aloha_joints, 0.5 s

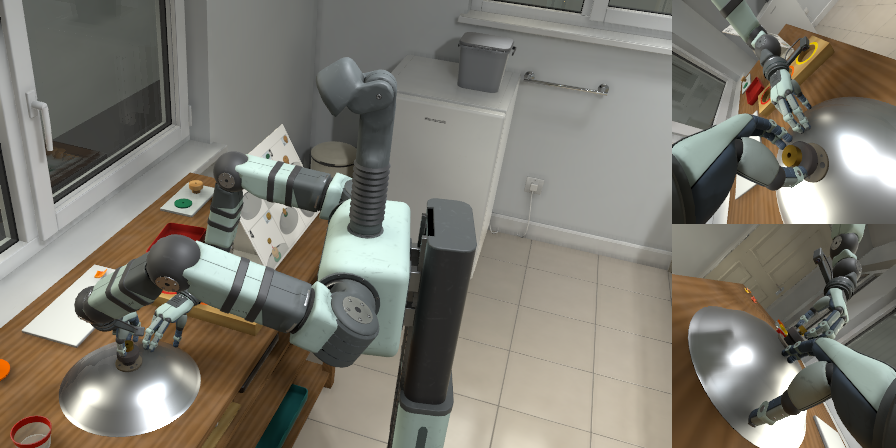R joints 102 8 -5 98 -68 15 -80, 482 -54 43, 23 44 -87, 39 77 50, 80, tips 13 -7 104, 20 86 105, 5 86 105, -8 34 56. L joints 118 6 18 81 -23 -35 -75, 526 37 115, 0 0 -100, 2 100 0, 36, tips 12 -15 104, 20 -64 106, 5 -64 105, -8 -33 54. Torso joints 686. Base. Camera 42 1144 1131, 5 -86 -51, -99 -10 7
[2.058, 0.108, 0.307, 1.417, -0.393, -0.606, -1.301, 0.45, 0.012, -0.015, 0.104, 0.020, -0.064, 0.106, 0.005, -0.064, 0.105, -0.008, -0.033, 0.054, 1.773, 0.143, -0.088, 1.708, -1.189, 0.266, -1.388, 1.00, 0.013, -0.007, 0.104, 0.020, 0.086, 0.105, 0.005, 0.086, 0.105, -0.008, 0.034, 0.056, 0.686, 0.000, 0.000, 0.000]

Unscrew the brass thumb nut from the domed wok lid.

[1.673, -0.059, 0.433, 0.605, -0.610, -1.591, -1.779, 0.35, 0.012, -0.020, 0.104, 0.020, -0.058, 0.106, 0.005, -0.058, 0.105, -0.008, -0.033, 0.054, 1.773, 0.129, -0.092, 1.704, -1.152, 0.266, -1.361, 0.81, 0.013, -0.007, 0.104, 0.020, 0.086, 0.105, 0.005, 0.068, 0.106, -0.008, 0.034, 0.055, 0.685, 0.000, 0.000, 0.000]
